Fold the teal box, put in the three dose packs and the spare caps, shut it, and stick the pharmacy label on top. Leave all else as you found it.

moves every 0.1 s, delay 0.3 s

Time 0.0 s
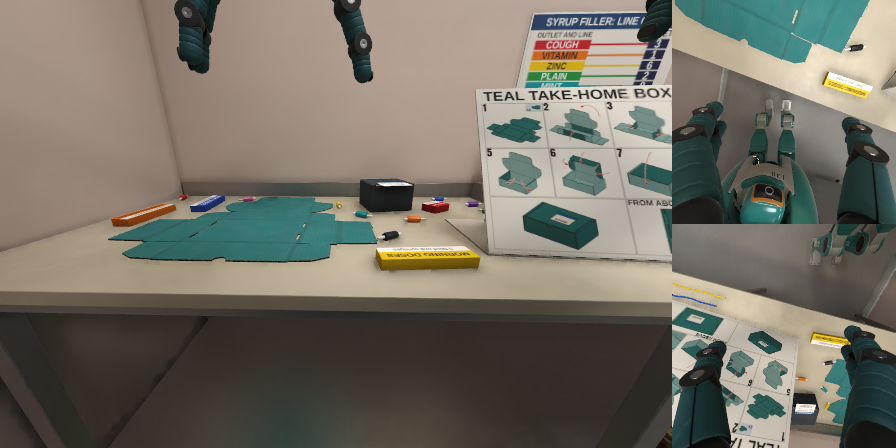C519 R580477306500600500404500472126t500425646i512574647m488574647e633452264 L490480311501600501596499528126t500575645i512426647m488426647e429422267 E484519

hold
L500500501
L499500503501497499500
L498499507502493499500e496504501
L495499512502489498500e495510505
L493499516503485496500e491512505
L490498521504480495500e489515506
L487497525504475495500e488517506
Re500505503 L482501528504470494500e486523507
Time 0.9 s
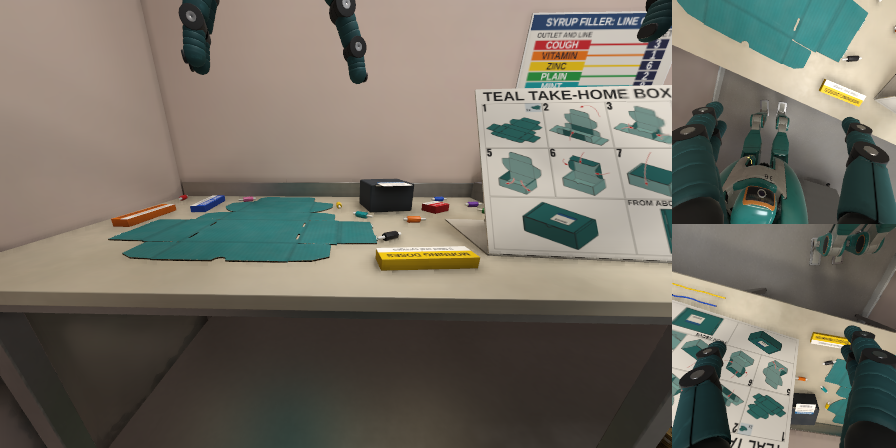C519 R580477306500600500404500472126t500425646i512574647m488574647e633452264 L489480314502600503593497537126t500575645i512426647m488426647e428424268 E484519

L476499532504466492500e484524506
Re500495497 L470499534504463491500e483525504
L463506534502459491500e482530504
L457506533502456490500e481530502
L450511532501454490500e480529499
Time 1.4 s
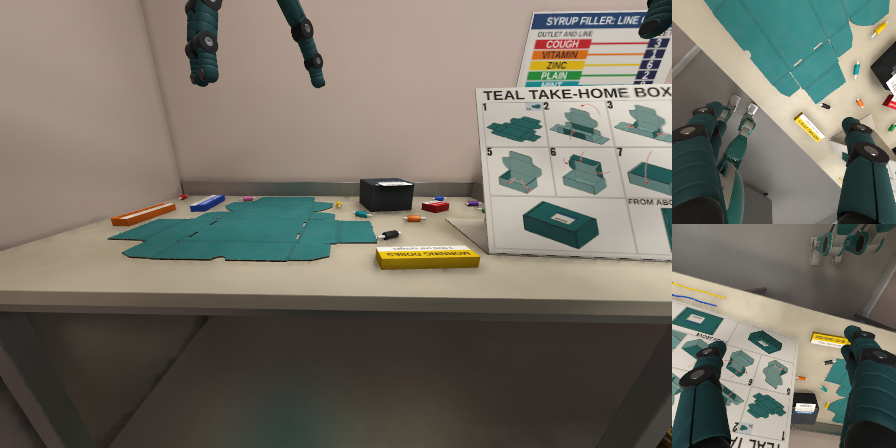C519 R580477306499600501404500472126t500425646i512574647m488574647e633453265 L481478329510599513562483576126t500575645i512426647m488426647e421435271 E484519

L443514529500452490500e481530498
L439517525499451490500e482531497
L436522520499451490500e481531495
L435525514498453491500e482529493
L436526508497455492500e484527492
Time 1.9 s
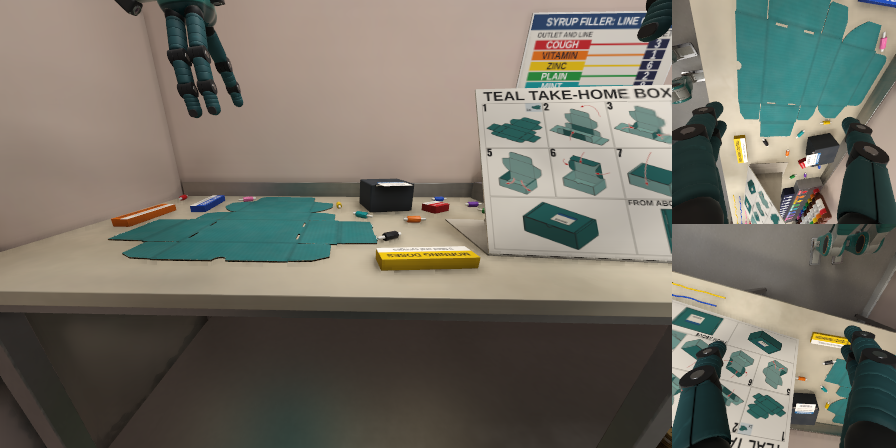C519 R580477306500600500404500472126t500425646i512574647m488574647e633452264 L456483347513596525482477596126t500575645i512426647m488426647e411451272 E484519

L438528502497457493500e485526492
L444526498497461494500e486523491
L449524495497465495500e488519492
L456524493497470497500e490517492
L465518493498476498500e492512493
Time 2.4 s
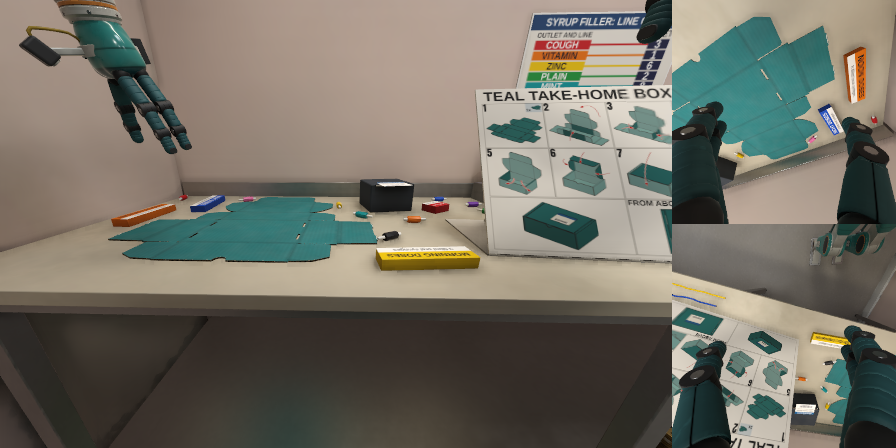C519 R580477306500600500404500472126t500425646i512574647m488574647e633452264 L424495354507596528416490553126t500575645i512426647m488426647e402467269 E484519

L474514493498482498500e495509494
L483510495499488499500e497507496
L492505498500494500500
L498502499
hold
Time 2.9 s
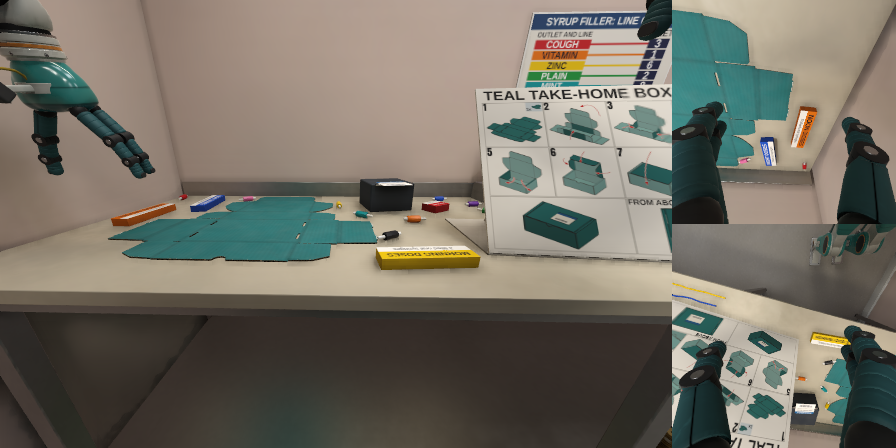C519 R580477306500600500404500472126t500425646i512574647m488574647e633452264 L399507351499597525400499499126t500575645i512426647m488426647e397474265 E484519

hold
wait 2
R498501500500499501500
R496503500499497503500
R493505500498495505500
R489507500497493508500e501509503
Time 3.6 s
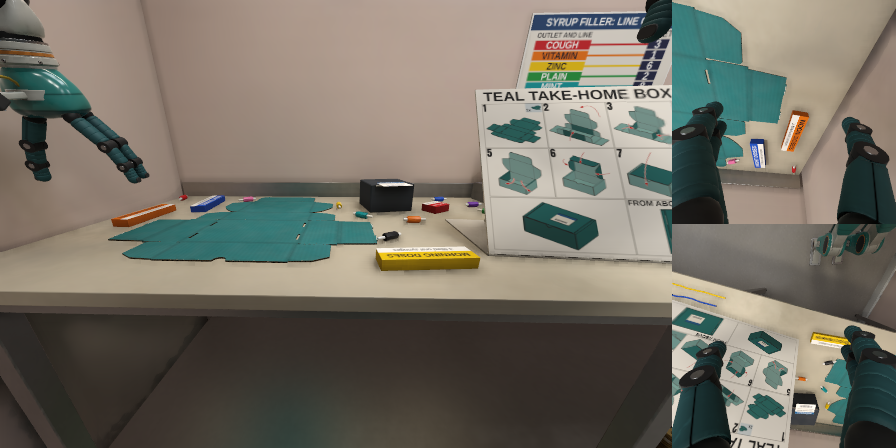C519 R580477306500600500404500472126t500425646i512574647m488574647e633452264 L396509350498597524400500491126t500575645i512426647m488426647e396476264 E484519

R486509500496491510500e501513505
R482510501496489513500e501514505
R478510500496487515500e501515505
R474510499496486518500e500516506
R470509499496484521500e499521509
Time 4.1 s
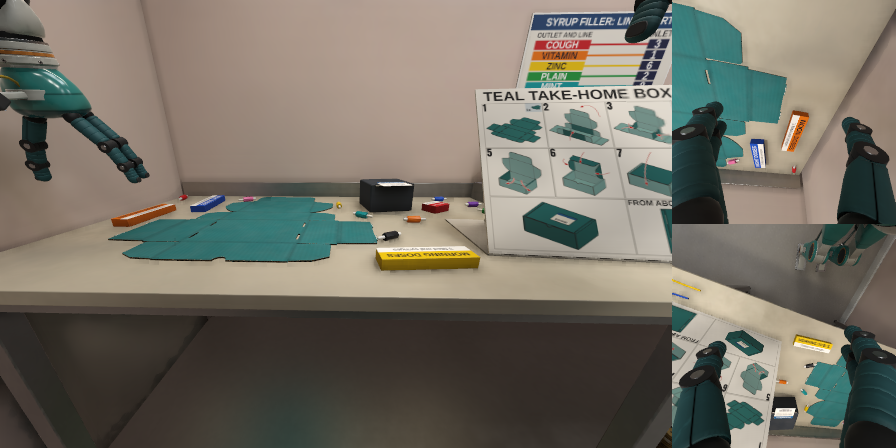C519 R575480305488599495408488463126t500425646i512574647m488574647e633455266 L396509350498597524400500491126t500575645i512426647m488426647e396476264 E484519

R466507499497483523500e497523510
R462505499497483526500e496522511
R458502498498483528500e494524513
R456498498499483530500e492527515
R454494499499484533500e490528516
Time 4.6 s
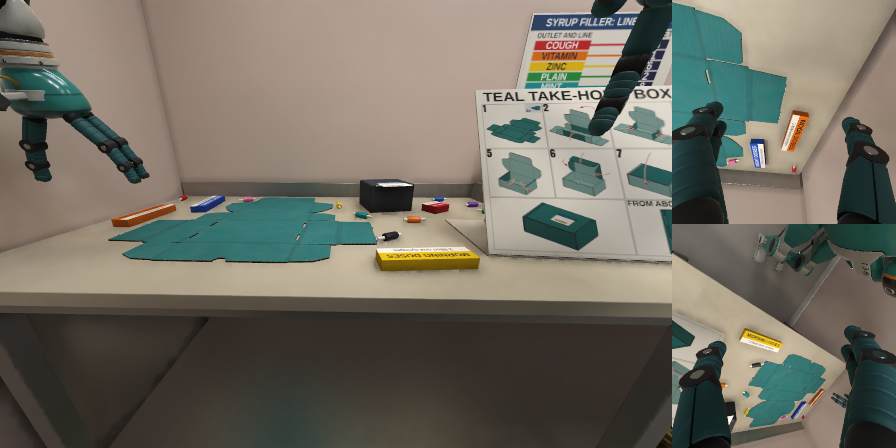C519 R559485305458589481433455441126t500425646i512574647m488574647e633465270 L396509350498597524400500491126t500575645i512426647m488426647e396476264 E484519

R451489500499486535500e487527517
R450487501500488536500e484527518
R449483502500491536500e481526519
R448482504499494536500e477526521
R446482506499497535500e474524522
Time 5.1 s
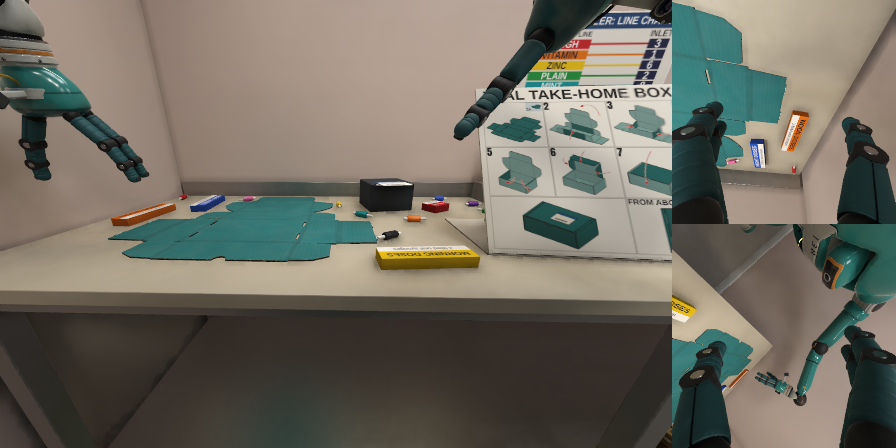C519 R531481303423548458494429430126t500425646i512574647m488574647e628478278 L396509350498597524400500491126t500575645i512426647m488426647e396476264 E484519

R444483507498501532500e470522523
R443486508498504529500e467519523
R439491508497507525500e463517523
R435497507497509520500e459514522
R430505503498511514500e455510522
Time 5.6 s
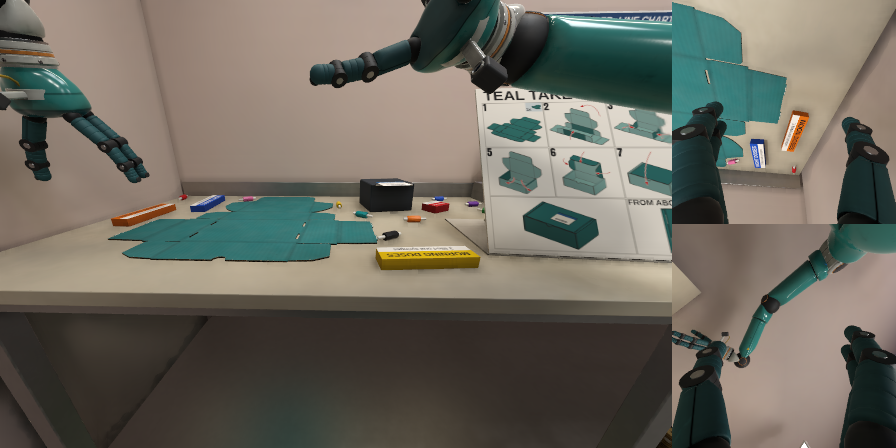C519 R502470306413493452542440432126t500425646i512574647m488574647e614491291 L396509350498597524400500491126t500575645i512426647m488426647e396476264 E484519

R425512499499512507500e452506521
R422519496500514501500e449502520
R422521494502515495500e448495518
R426523493503515489500e449490515
R433520495504514485500e451485512
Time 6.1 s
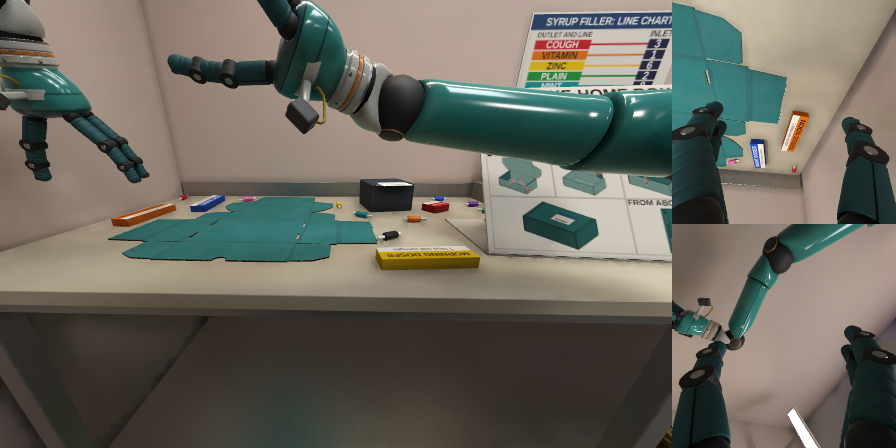C519 R464471308411467468545451426126t500425646i512574647m488574647e590498304 L396509350498597524400500491126t500575645i512426647m488426647e396476264 E484519

R442518496505513482500e454482509
R450516495506513480500e457479506
R458514494506511479500e459477503
R464515490506508478500e460476501
R472516488506507477500e462476499
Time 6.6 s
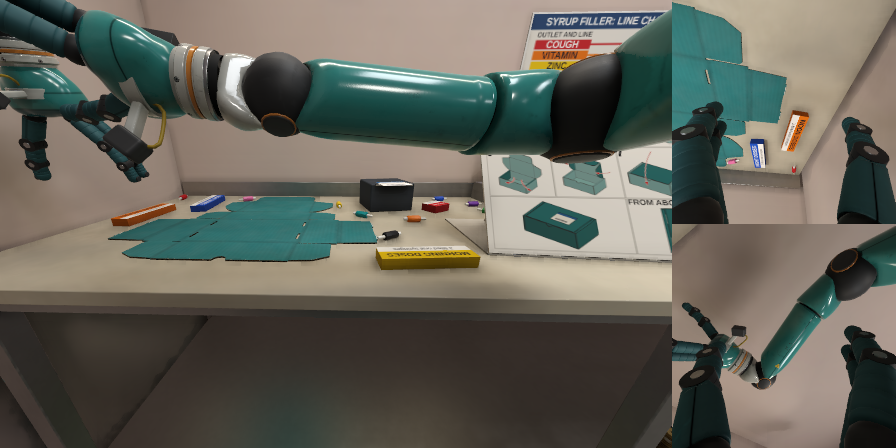C519 R427482305401491490513450414126t500425646i512574647m488574647e562492311 L396509350498597524400500491126t500575645i512426647m488426647e396475264 E484519

R478516485507505476500e464475497
R485516481508503475500e466475495
R492517478508501475500e467476493
R498517476509500475500e469475491
R504516475509498474500e470475489
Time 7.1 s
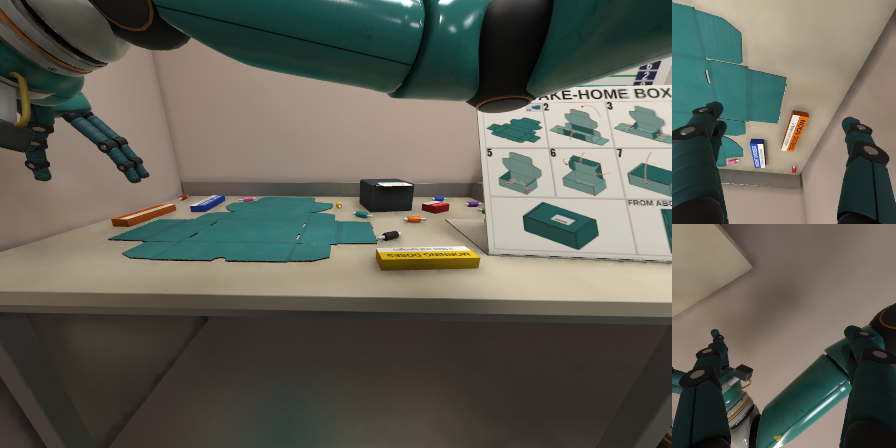C519 R411493299406534503483463408126t500425646i512574647m488574647e541480312 L396509350498597524400500491126t500575645i512426647m488426647e396476264 E484519

R509516474509496474500e472477488
R513515475509495475500e474479487
R516512477509495476500e476480486
R519509478509494477500e477481485
R521507479508494477500e479483485
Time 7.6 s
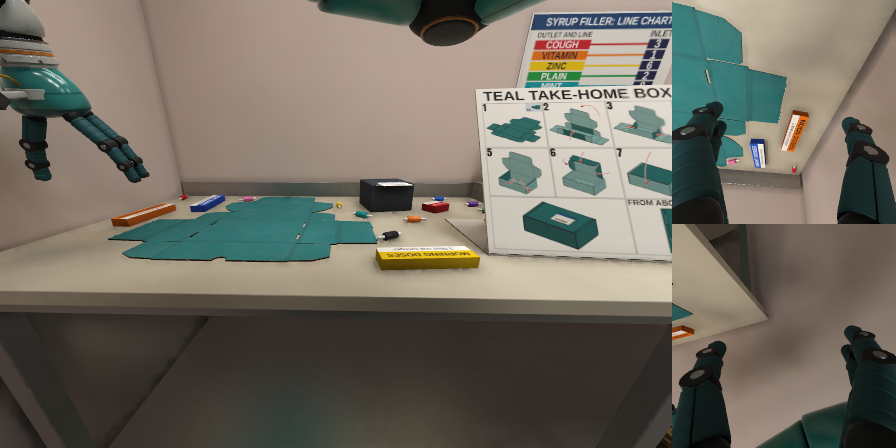C519 R413503285431572509476490403126t500425646i512574647m488574647e525467307 L396509350498597524400500491126t500575645i512426647m488426647e396476264 E484519

R522505480508494478500e481484485
R521503483507494480500e483486486
R520501486506494482500
R520500487506494483500
R518499488506495485500
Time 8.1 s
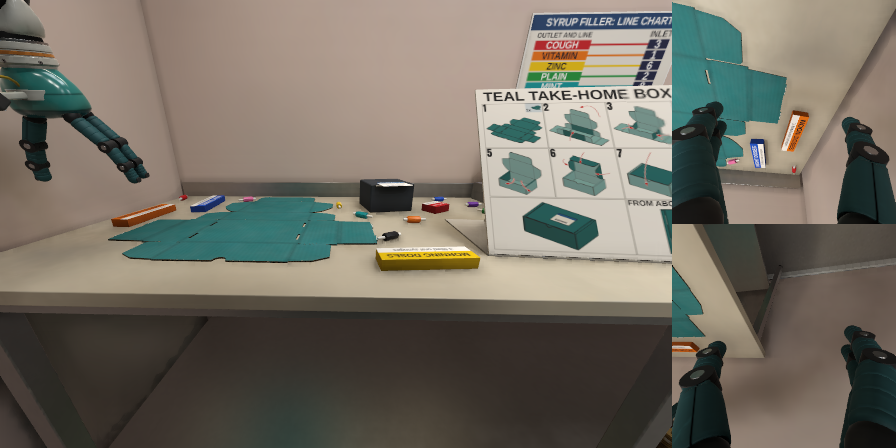C519 R424508275462591516487512402126t500425646i512574647m488574647e513458299 L396509350498597524400500491126t500575645i512426647m488426647e396476264 E484519

R516499491505496488500
R514498493503496489500
R511498494503497491500
R508498496502498493500
R505499497501498495500
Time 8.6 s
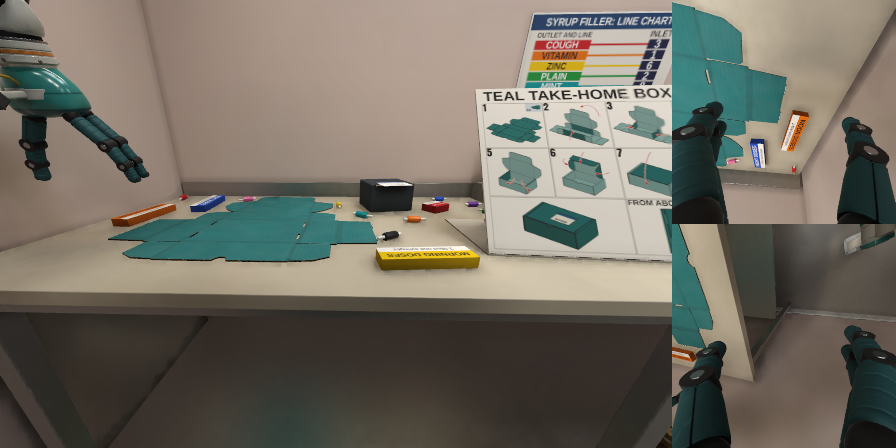C519 R436507268489596525504525403126t500425646i512574647m488574647e507451293 L396509350498597524400500491126t500575645i512426647m488426647e396476264 E484519

R503499498501499498500
hold
hold
hold
B500497498
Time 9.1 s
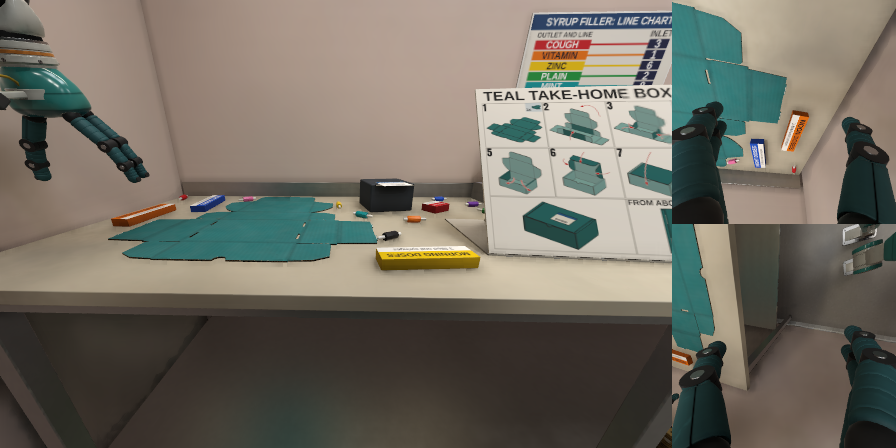C519 R439507267497596527510528404126t500425646i512574647m488574647e504449290 L396509350498597524400500491126t500575645i512426647m488426647e396476264 E484519

B501491492
B503483485
B504475479
B504471475
B504469473
B504471475
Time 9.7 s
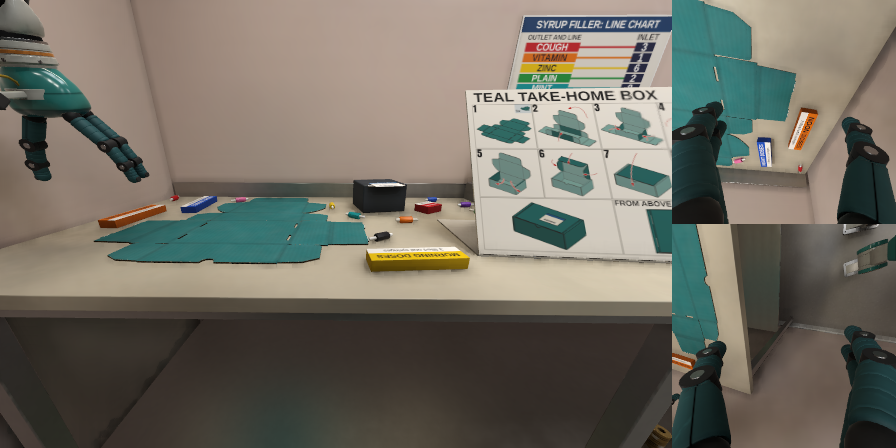C519 R439507267497596528510528404126t500425646i512574647m488574647e505449291 L396509350498597525400500491126t500575645i512426647m488426647e397476265 E484519

B503475479
B502481483
B502489490
hold
hold
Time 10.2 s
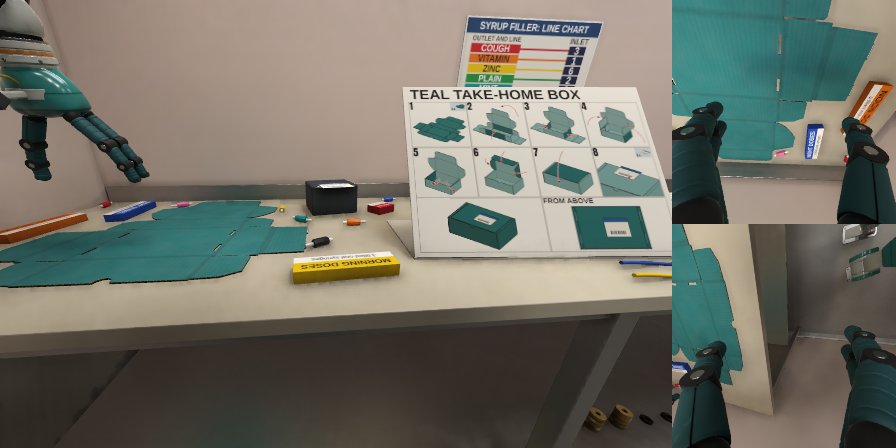C519 R439507267497596527510528404126t500425646i512574647m488574647e504449290 L396509350498597524400500491126t500575645i512426647m488426647e396475264 E484519

hold
hold
hold
hold
hold
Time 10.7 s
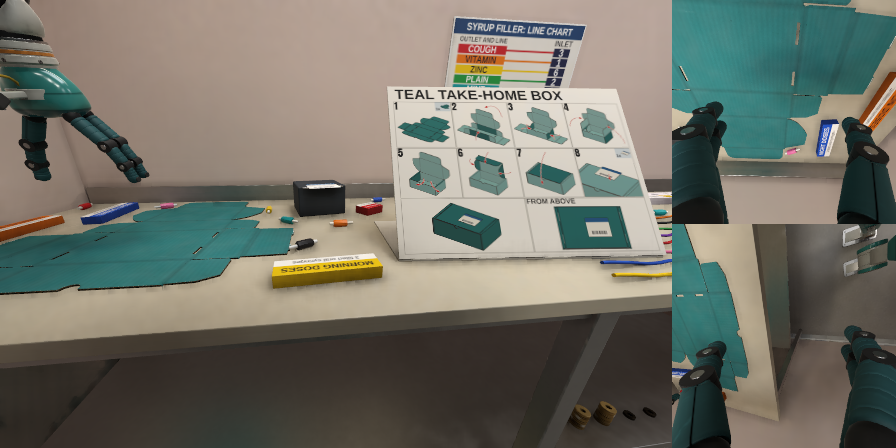C519 R439507267497596528510528404126t500425646i512574647m488574647e505449290 L396509350498597524400500491126t500575645i512426647m488426647e396476264 E484519

E501500
E514500
E541500
E574500
E601500
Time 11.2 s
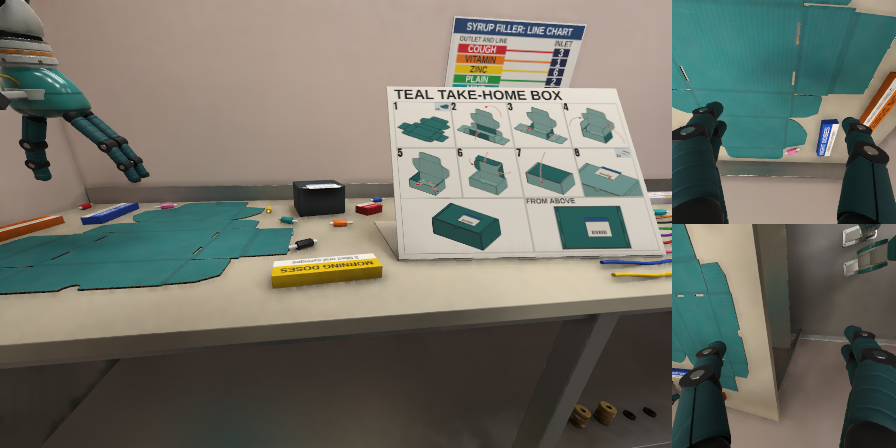C519 R439507267497596528510528404126t500425646i512574647m488574647e505449290 L396509350498597524400500491126t500575645i512426647m488426647e396476264 E484519

E613500
E606500
E581500
hold
hold
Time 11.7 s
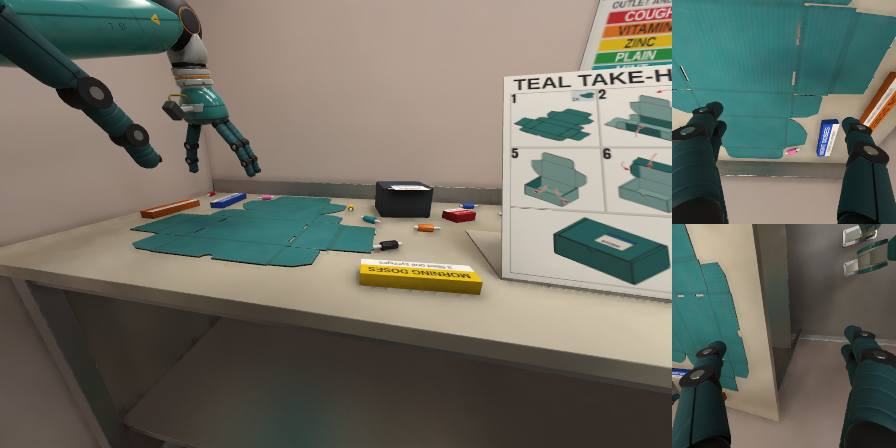C519 R458507287508596527473528408126t500425646i512574647m488574647e528449284 L450509380507597523404500529126t500575645i512426647m488426647e418476301 E506519

hold
hold
hold
hold
hold
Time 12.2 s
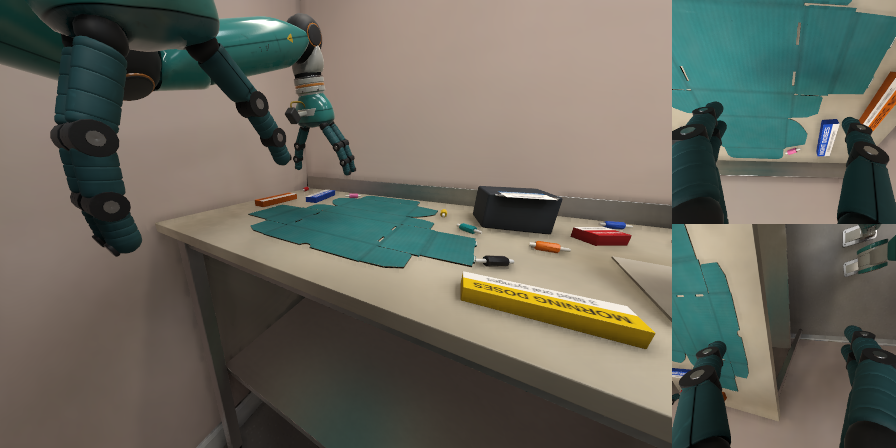C519 R476507296515596524449528419126t500425646i512574647m488574647e542449275 L494509388513597521416500554126t500575645i512426647m488426647e441476321 E522519

Lt500501500i500499500m500499500
Lt500507496i500493497m500493497
Lt500516490i500483491m500483491
Lt500522484i500477485m500477485
Lt500520484i500479485m500479485
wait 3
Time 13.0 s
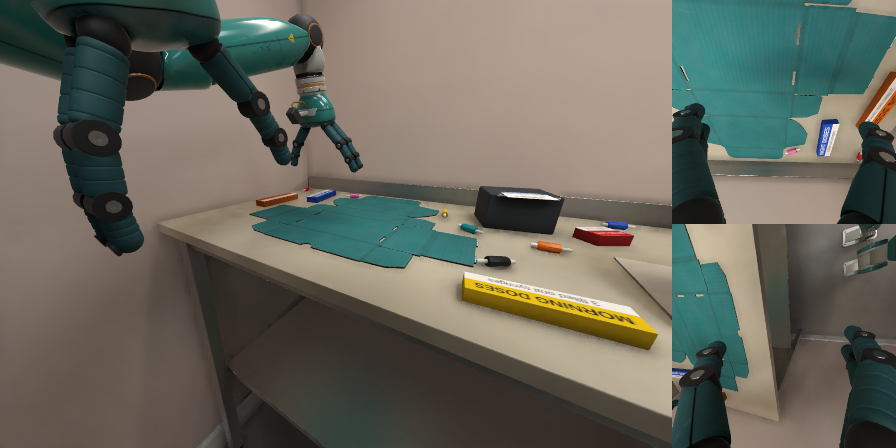C519 R476507296515596524448528419126t500425646i512574647m488574647e543449274 L494509388513597521416500555126t500593634i512407636m488407636e441476321 E522519

hold
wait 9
R500501500t500507500i500493500m500493500 L499519501498500501500
R500503500t500512500i500488500m500488500 L498539503496500502500
Rt500511500i500489500m500489500 L497548503495499503500
Rt500509499i500490499m500490499 L497544503496499503500
